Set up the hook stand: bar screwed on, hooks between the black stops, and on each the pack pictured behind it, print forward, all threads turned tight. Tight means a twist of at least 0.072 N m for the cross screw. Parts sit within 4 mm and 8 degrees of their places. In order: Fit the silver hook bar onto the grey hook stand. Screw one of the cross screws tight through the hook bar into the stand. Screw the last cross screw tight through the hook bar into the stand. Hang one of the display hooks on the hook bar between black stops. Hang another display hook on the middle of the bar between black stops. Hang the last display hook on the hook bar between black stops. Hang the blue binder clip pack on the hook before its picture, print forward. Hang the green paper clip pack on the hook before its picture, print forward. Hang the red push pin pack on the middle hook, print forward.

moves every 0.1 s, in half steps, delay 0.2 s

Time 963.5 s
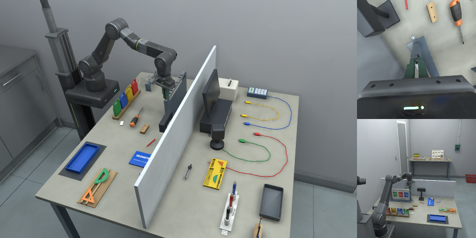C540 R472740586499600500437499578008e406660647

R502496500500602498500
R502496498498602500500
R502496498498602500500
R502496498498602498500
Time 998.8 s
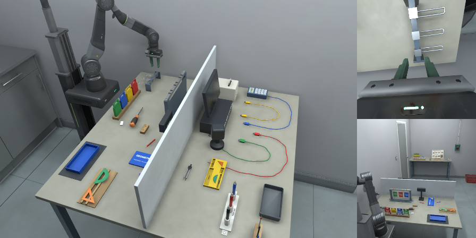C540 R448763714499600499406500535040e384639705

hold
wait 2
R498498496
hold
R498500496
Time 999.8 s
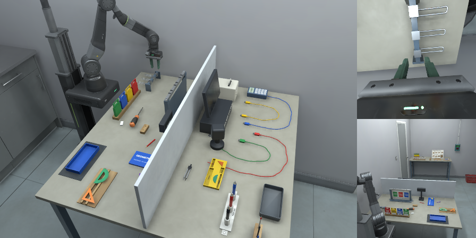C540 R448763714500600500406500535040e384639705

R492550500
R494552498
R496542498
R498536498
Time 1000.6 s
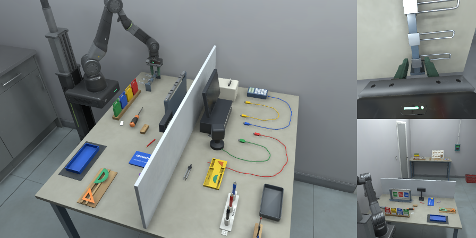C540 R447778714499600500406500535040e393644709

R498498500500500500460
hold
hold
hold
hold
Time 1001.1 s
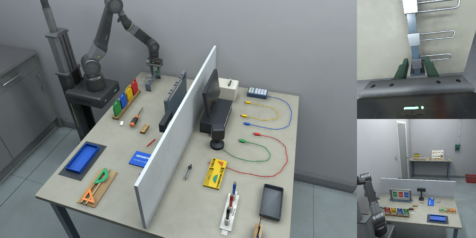C540 R447778714499600500406500535040e393644709

hold
hold
hold
R498472498
R498444498
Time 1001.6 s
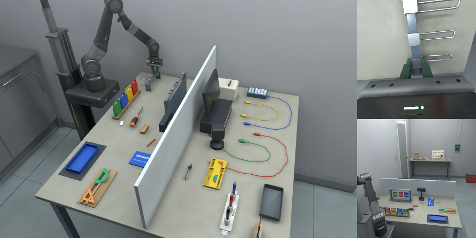C540 R447778714499600500406500535022e393644709

R498422496
R500412492
R505404480
R511404466
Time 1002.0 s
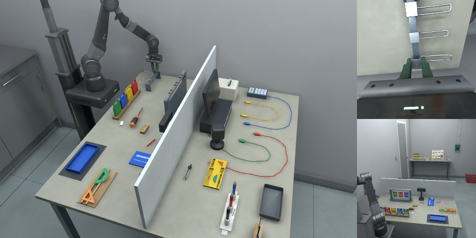C540 R447766714500600500406500535022e383638704

R520414447
R527428431
R531446417
R535460409
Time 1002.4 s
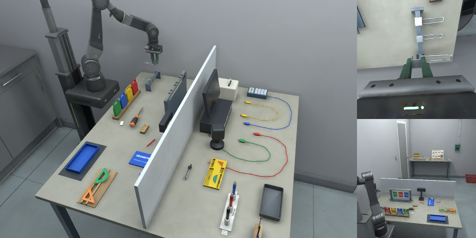C540 R450746705500600500406500535022e375634697

R537466405
R536470403
R536472403
R537472405
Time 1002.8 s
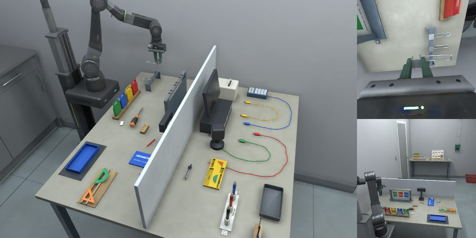C540 R458737685499600500406499535022e378635691

R539472407
R541476407
R551480412
R563486420
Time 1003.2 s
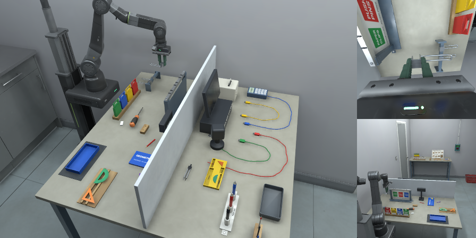C540 R467731664499600500406499535022e386638684

R578498437
R586510453
R573522469
R551524480
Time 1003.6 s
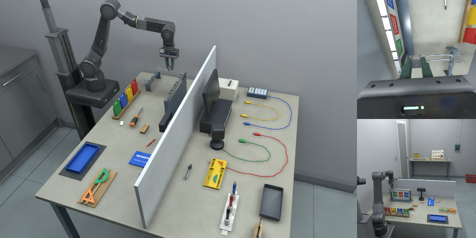C540 R483730648499600500406499535022e402647677

R524514491
R506504498500500498500
hold
hold
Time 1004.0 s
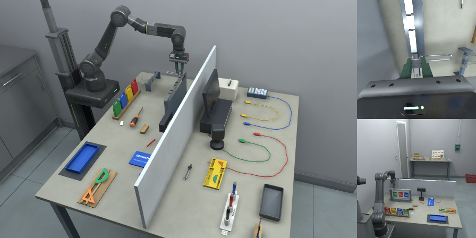C540 R493734644499600500406499535022e408653675

hold
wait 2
R496498502
hold
hold
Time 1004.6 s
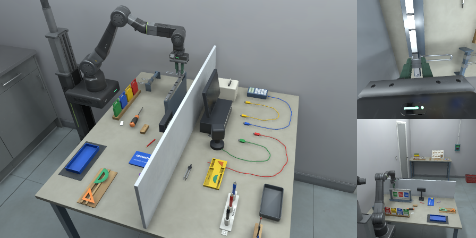C540 R492734644500600500406500535022e408652675

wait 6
R500508502
R504516502
R504516500
R500510500
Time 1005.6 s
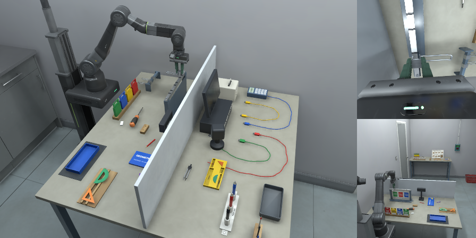C540 R493735644500600500406500535022e409653675

R500504500
R502502498
R500508498
R498514500
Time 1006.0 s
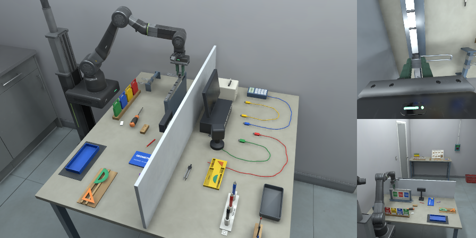C540 R494738644500600500406500535022e410654675

R498518500
R498516500
R498514500
R498512500
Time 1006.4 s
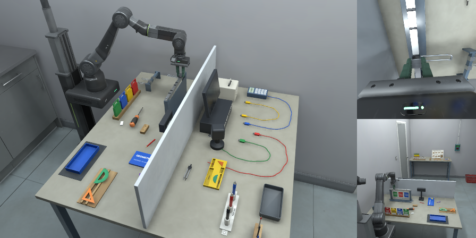C540 R494741644500600500406500535022e411655675

R498508500
R498504500
hold
hold
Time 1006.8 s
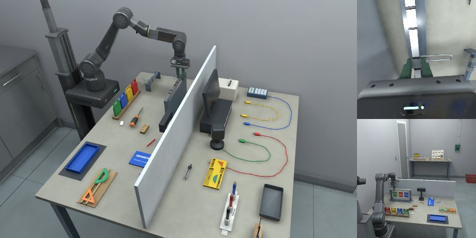C540 R494743644500600500406500535022e411655675

R498502500500500500514
hold
hold
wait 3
R496496500
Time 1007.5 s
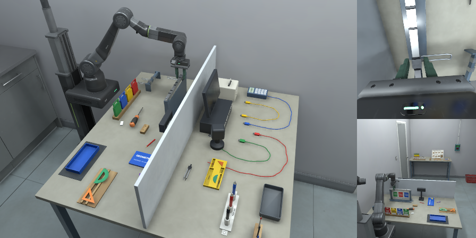C540 R494744644500600500406500535036e412655675

hold
hold
hold
R496464502
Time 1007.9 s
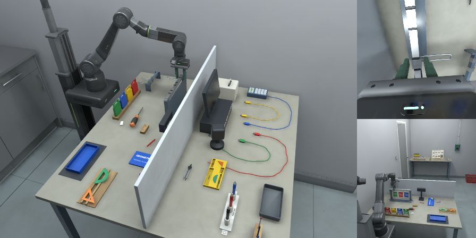C540 R494744644500600500406500535036e411655675

R492430508500500500504
R471428531
R450446554
R435470572
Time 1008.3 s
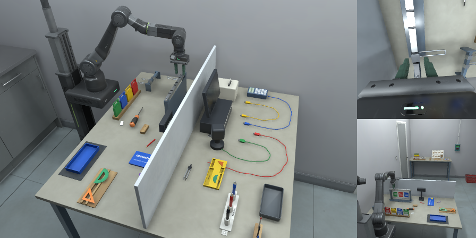C540 R491733647500600500406500535036e406651677

R427492577
R427510579
R427520579
R429530577
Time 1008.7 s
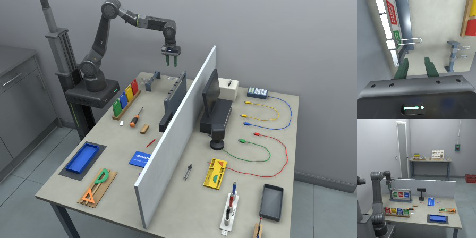C540 R476730663500600500406500535040e391641685

R429536575
R433544574
R433550572
R435554568
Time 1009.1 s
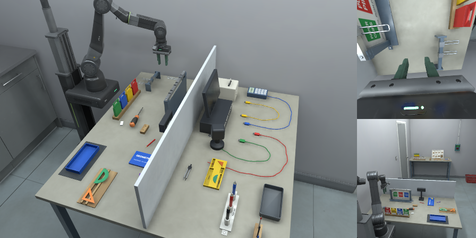C540 R461739680500600500406500535040e380636690

R438556566
R440560564
R444566560
R462564541
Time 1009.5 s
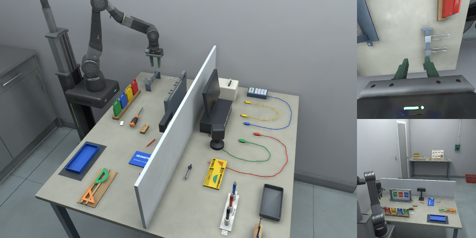C540 R448752695500600500406500535040e376634695

R479558519
R492534506
R496510502
hold
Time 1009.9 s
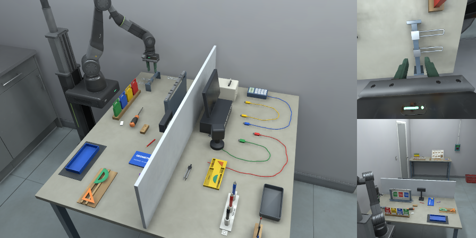C540 R442764701500600500406500534040e380636699

hold
R500498498
hold
R500498498
R500498496
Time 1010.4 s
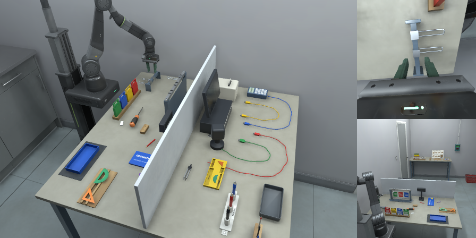C540 R442763701500600500406500534040e380636699

hold
hold
hold
R496526500
R496552500
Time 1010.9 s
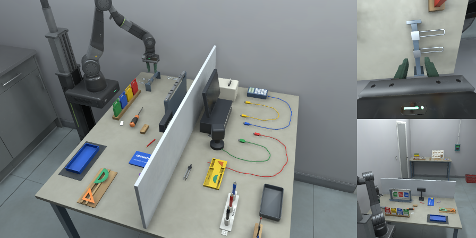C540 R443763701500600500406500534040e380636699

R498554498
R496542498
R496536498
R498532500
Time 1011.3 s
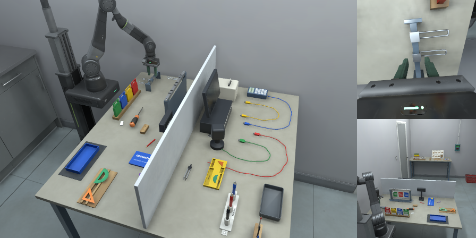C540 R442773701499600500406500534040e388640702

R498518500
hold
R498498498
R498498498500500500460
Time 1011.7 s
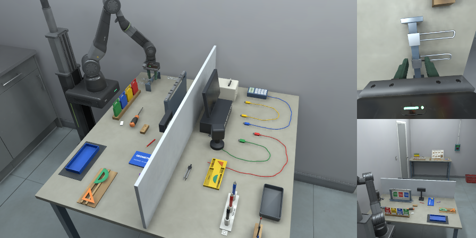C540 R442779701500600500406500534040e392642703

hold
hold
hold
hold
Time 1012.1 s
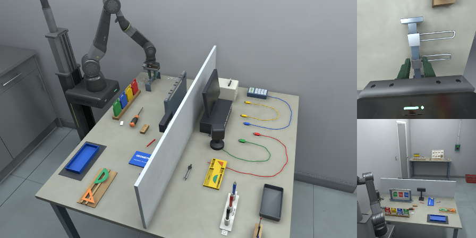C540 R442778701499600500406500534022e392642703

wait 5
R498500500
hold
hold
R496474500
R496446500
R498426498
R498418494
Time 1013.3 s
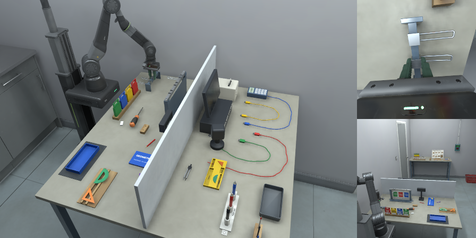C540 R442775701500600500406500534022e387640701

R503410482
R507408468
R514416450
R520428435
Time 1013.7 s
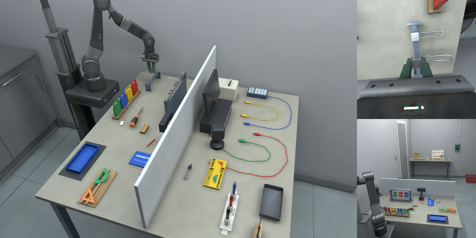C540 R443756699500600500406500534022e374634696

R525444421
R527458411
R527470407
R527474405
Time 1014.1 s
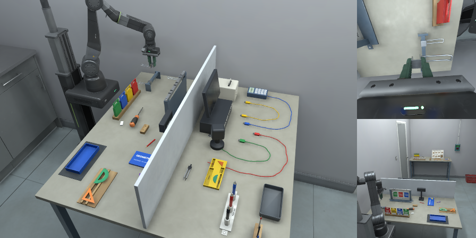C540 R447742684500600500406500534022e371633690

R528474405
R528474405
R527476407
R527476407
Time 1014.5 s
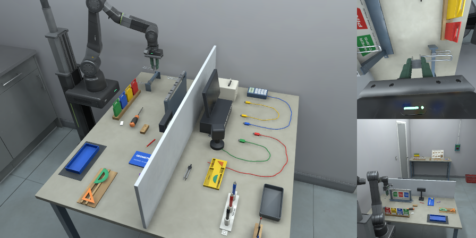C540 R454736663499600500406499534022e376634684

R531476407
R537478409
R547484414
R559490422
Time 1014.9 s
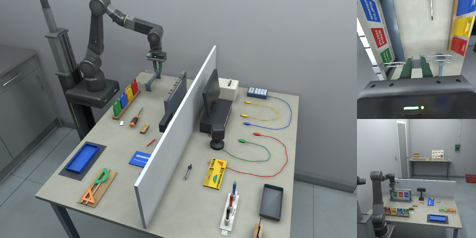C540 R461731642499600500406499534022e384638676

R574500441
R582510457
R569522473
R549526482
